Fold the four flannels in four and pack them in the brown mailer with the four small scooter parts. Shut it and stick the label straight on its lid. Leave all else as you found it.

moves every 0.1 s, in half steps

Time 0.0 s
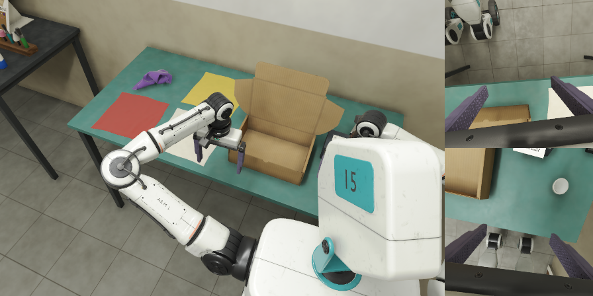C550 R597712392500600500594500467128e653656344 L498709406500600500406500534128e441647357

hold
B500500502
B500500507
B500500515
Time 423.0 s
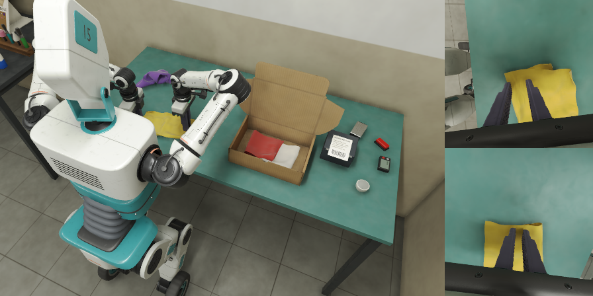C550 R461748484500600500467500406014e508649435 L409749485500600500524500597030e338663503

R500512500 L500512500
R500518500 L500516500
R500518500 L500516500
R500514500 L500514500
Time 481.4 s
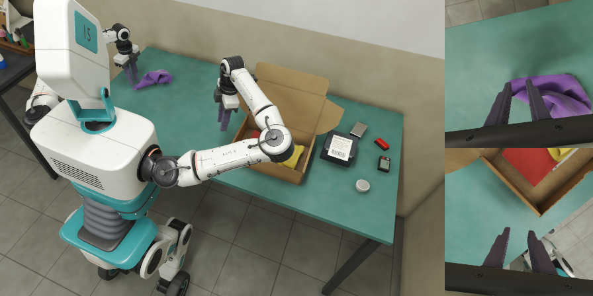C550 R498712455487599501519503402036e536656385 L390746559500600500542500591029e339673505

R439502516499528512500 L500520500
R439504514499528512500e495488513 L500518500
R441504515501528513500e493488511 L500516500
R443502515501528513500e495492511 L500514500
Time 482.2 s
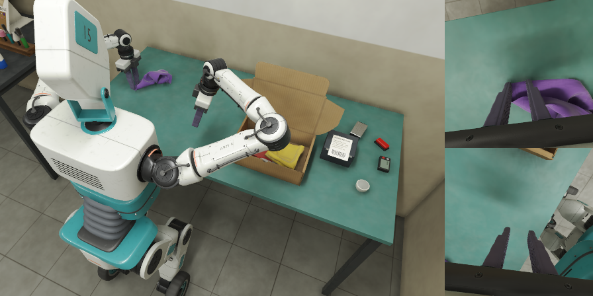C550 R474713461471595508476501403036e534652392 L391752559500600500542500591029e339677505

R460504513501526513500 L500504500
R464504512504516517500 L500502500500500500497
R464502514509506525500 L500502500500500500490
R466502514510500527500
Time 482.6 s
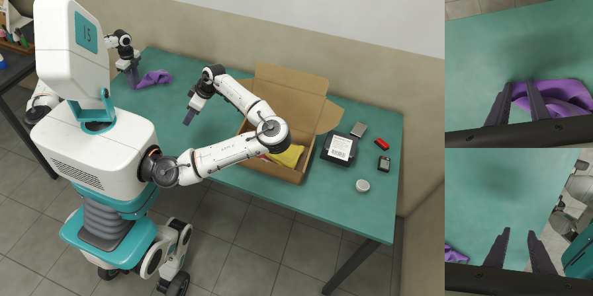C550 R466714464458590515466500406036e535654392 L391752559500600500542500591029e339677505

R466502512510500527500
R467504511510500527500
R469504511510500527500e509526488 L500502500500500500492
R471504511508500527500
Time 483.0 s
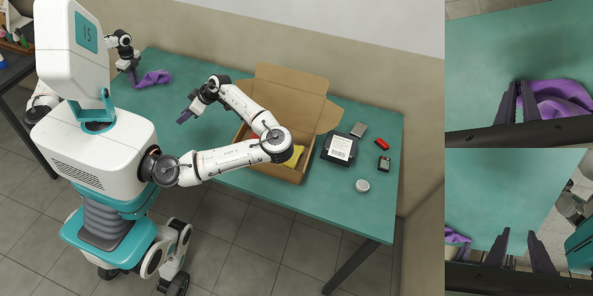C550 R459714467441578521466500406036e537661389 L391752559500600500542500591011e339677505

R471506511509500525500 L500504500500500500497
R473506510510500525500
R475506509510498527500 L500502500500500500497
R477506509510500527500
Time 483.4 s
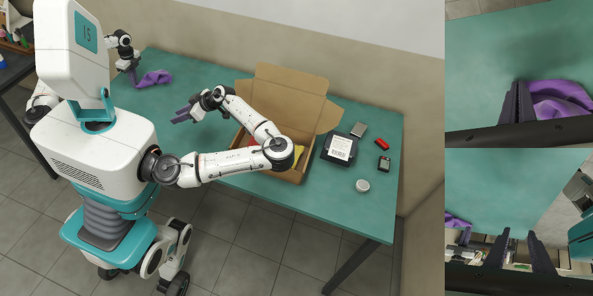C550 R453716469427564525467500406036e539668387 L391752559500600500542500591003e339677505

R480506507510500527500
R482506506508500527500
R488504505509500525500
R493502502
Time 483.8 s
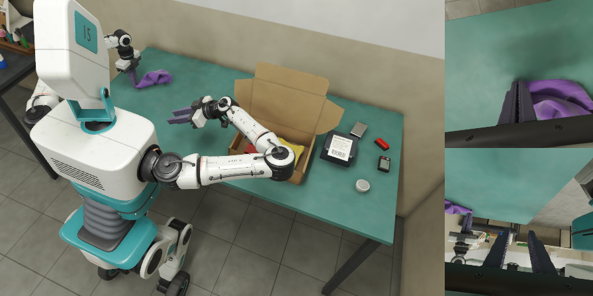C550 R449717470417548529467500406036e541676384 L391752559500600500542500591003e339677505

R498502501503500505500
hold
hold
L500490500
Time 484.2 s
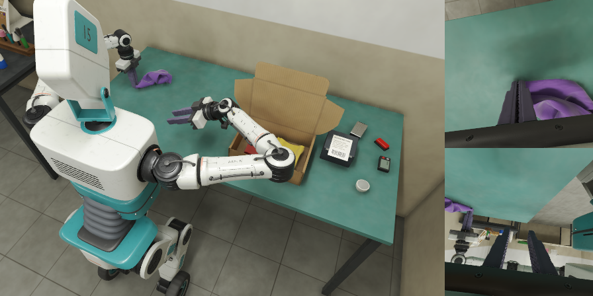C550 R449717470417547529467500406036e541677384 L391752559500600500542500591003e339677505

L500476498
L502464499
L503460497
L505458495
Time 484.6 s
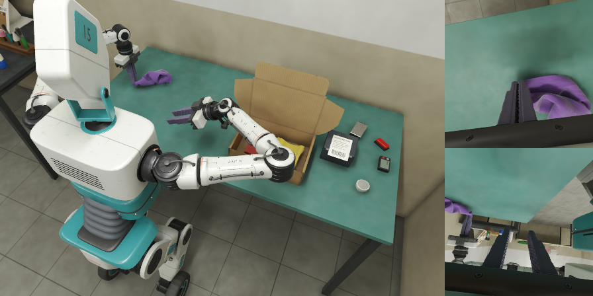C550 R449717470417547529467500406036e541677384 L391745559500600500542499591003e338674505

L505454495
L506450493e503474497
L509446490502498500500e498468493
L510440482504496499500e490468491
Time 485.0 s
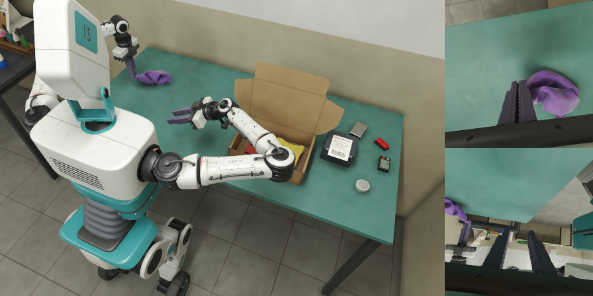C550 R449717470417547529467500406036e541677384 L393733557500600502541498591003e338669504

L509436478e486468489
L512432474502498499500
L513428470504498499500
R500500500 L515426464504498499500
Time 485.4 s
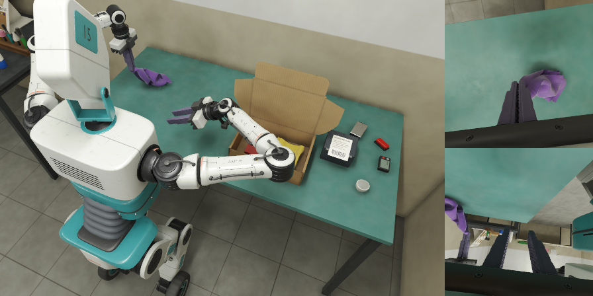C550 R449717470417547529467500406036e541677384 L395718551501600506539494592003e336662502

L515426462503498497500
L516428461503498497500
L516430461502498499500e499464485
L518436461504498499500
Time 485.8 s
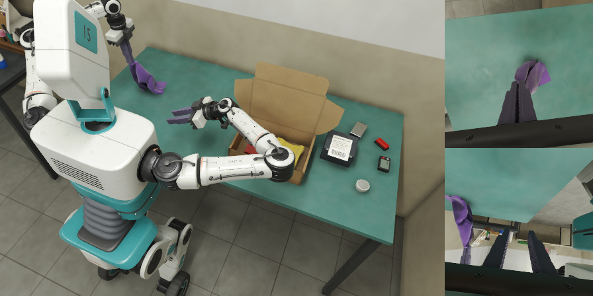C550 R449717470417547529467500406036e541677384 L399702542503600508537491592003e334655499

L518440461504498499500
L516442461504498499500
L517444457502498499500
L520444449505498497500
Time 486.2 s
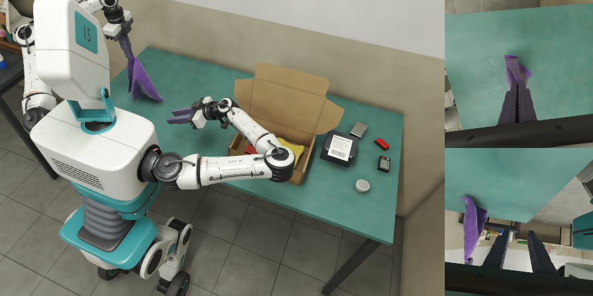C550 R449717470417547529467500406036e541677384 L402690533504599512536487593003e335649497

L521444445505498497500
L520444441505498497500e505464481
L522446442505500497500
L522450443504500499500
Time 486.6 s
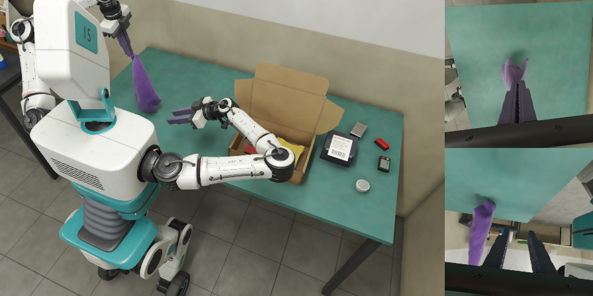C550 R449717470417547529467500406036e541677384 L407678520506598517535482592003e336642493

L521454447504498499500e509462478
L517460453505498497500e503458470
L514466460505498497500e502468474
L510478474505498497500e502482484
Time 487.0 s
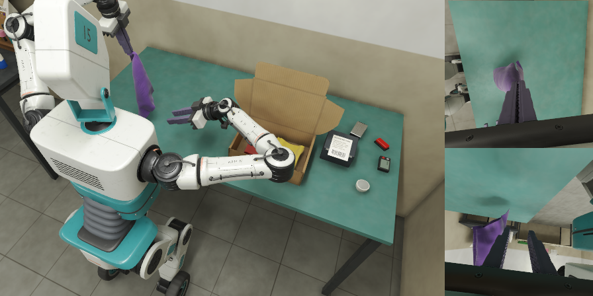C550 R449717470417547529467500406036e541677384 L411669511507598521533478592003e337634487

L508486485505500497500
L504494493502500499500
hold
L500500500
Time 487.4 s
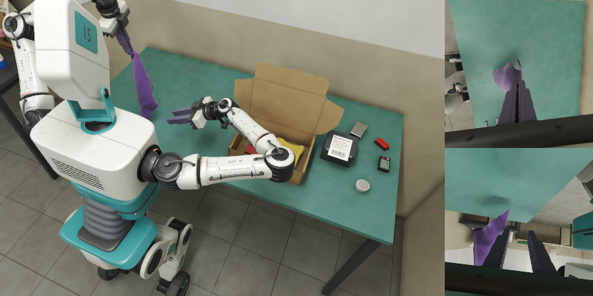C550 R449717470417547529467500406036e541677384 L411668509508597522532476592003e337632486

hold
hold
hold
hold
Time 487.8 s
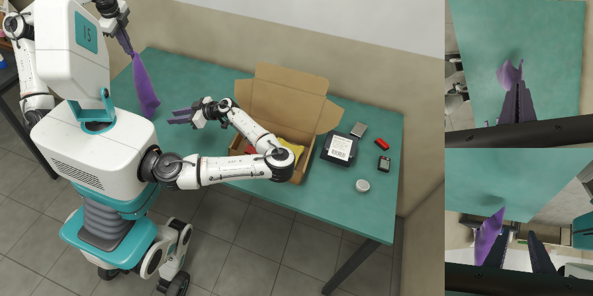C550 R449717470417547529467500406036e541677384 L411668509508597522532476592003e337632486

hold
hold
hold
hold
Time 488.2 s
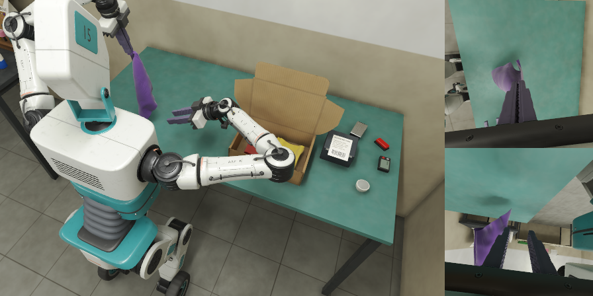C550 R449717470417547529467500406036e541677384 L411668509508597522532476592003e337632486

hold
hold
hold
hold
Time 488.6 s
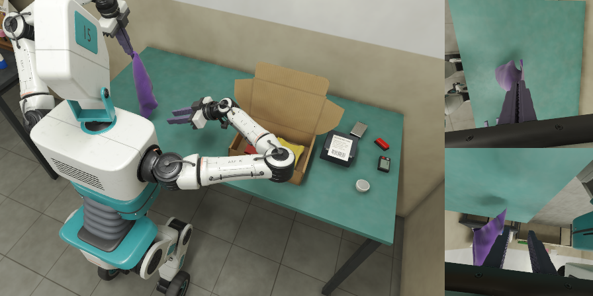C550 R449717470417547529467500406036e541677384 L411668509508597522532476592003e337632486

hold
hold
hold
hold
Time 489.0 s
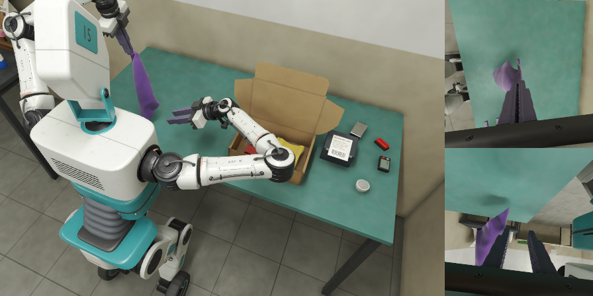C550 R449717470417547529467500406036e541677384 L411668509508597522532476592003e337632486

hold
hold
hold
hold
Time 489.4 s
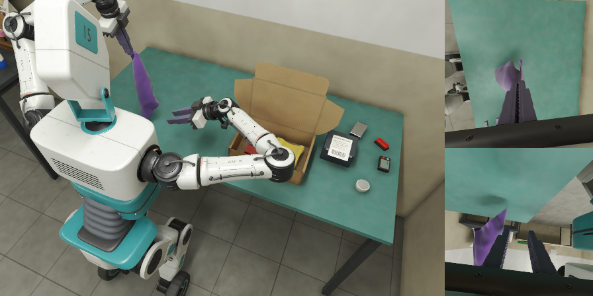C550 R449717470417547529467500406036e541677384 L411668509508597522532476592003e337632486

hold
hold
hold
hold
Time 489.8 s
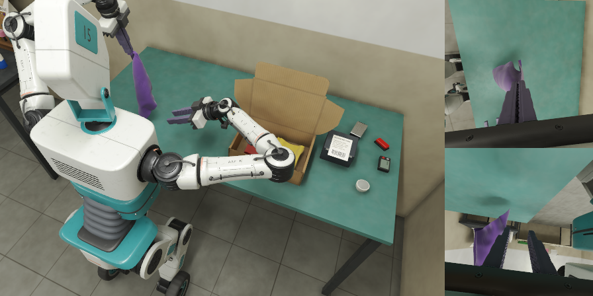C550 R449717470417547529467500406036e541677384 L411668509508597522532476592003e337632486

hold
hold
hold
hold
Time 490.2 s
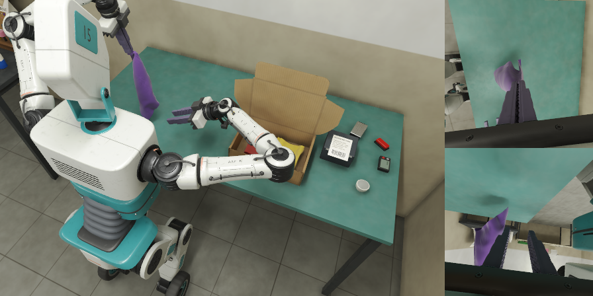C550 R449717470417547529467500406036e541677384 L411668509508597522532476592003e337632486

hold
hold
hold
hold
